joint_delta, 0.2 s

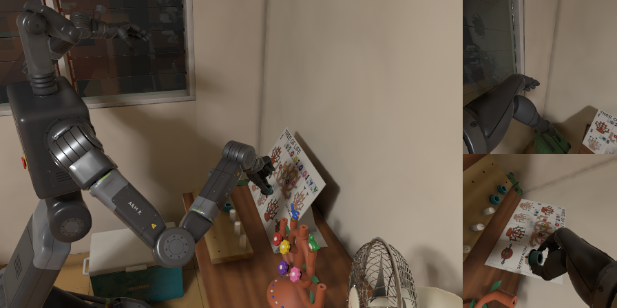R joints 30 40 -15 106 49 -73 -43, 534 -287 246, 44 -28 -85, 53 85 0, 16, tips 15 24 124, 15 65 126, 7 45 63, -10 43 56, -22 42 51. L joints 31 86 17 136 68 -80 95, 384 333 576, 65 -39 -66, -70 -64 -31, 96, tips 15 12 123, 21 -106 124, 4 -106 125, -13 -107 122, -28 -104 102. Torso joints 367. Base. Camera -118 -1155 971, 45 75 -49, 86 -51 1

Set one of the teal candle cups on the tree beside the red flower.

R480552549488527506498485t500509498i501491498m500500500r500499500l500500501 L500501500500500500500500 B500500500
